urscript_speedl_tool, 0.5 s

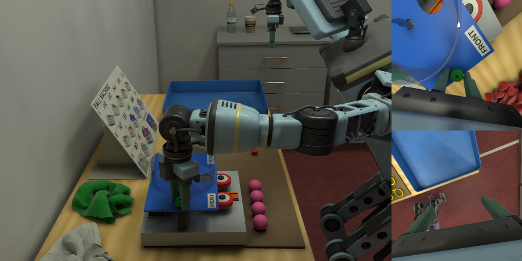R 324 437 1832, 0 100 0, 16 0 99, 110. L -55 591 856, 0 100 -1, 56 -1 -83, 34. Base. Camera 728, -1 42 91, 100 3 0

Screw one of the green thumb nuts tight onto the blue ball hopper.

speedl(in_tool([0.000, 0.000, 0.000, 0.00, 0.00, 0.00]), a=5) # right
rq_move(0) # right
speedl(in_tool([0.000, 0.000, 0.001, 0.00, 0.00, -2.09]), a=5) # left
rq_move(176) # left
set_base([0.000, 0.000, 0.000])
